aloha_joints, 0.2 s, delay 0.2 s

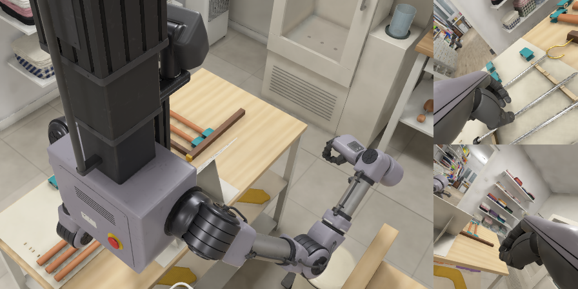R joints 39 27 88 87 -90 -49, 602 -248 1143, 17 47 -86, 29 81 50, 0, tips 15 41 123, 21 51 125, 5 49 125, -12 41 60, -27 39 55. L joints -16 -2 119 -28 -101 83, 287 335 871, 0 -20 -98, -1 -98 20, 18, tips 15 -31 125, 22 -63 126, 5 -63 126, -11 -40 66, -27 -38 59. Torso joints 533. Base. Camera -431 -546 2231, 56 39 -73, 62 -78 5
[-0.288, -0.034, 2.081, -0.487, -1.763, 1.450, 0.18, 0.015, -0.031, 0.125, 0.022, -0.063, 0.126, 0.005, -0.063, 0.126, -0.011, -0.040, 0.066, -0.027, -0.038, 0.059, 0.682, 0.473, 1.534, 1.520, -1.568, -0.857, 0.00, 0.015, 0.041, 0.123, 0.021, 0.051, 0.125, 0.005, 0.049, 0.125, -0.012, 0.041, 0.060, -0.027, 0.039, 0.055, 0.533, 0.000, 0.000, 0.000]

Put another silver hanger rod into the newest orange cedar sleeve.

[-0.314, -0.062, 1.975, -0.498, -1.635, 1.514, 0.18, 0.015, -0.031, 0.124, 0.022, -0.063, 0.125, 0.005, -0.063, 0.125, -0.011, -0.040, 0.065, -0.027, -0.037, 0.059, 0.683, 0.472, 1.533, 1.519, -1.568, -0.857, 0.00, 0.016, 0.044, 0.123, 0.021, 0.049, 0.124, 0.005, 0.048, 0.124, -0.012, 0.041, 0.060, -0.027, 0.039, 0.055, 0.534, 0.000, 0.000, 0.000]
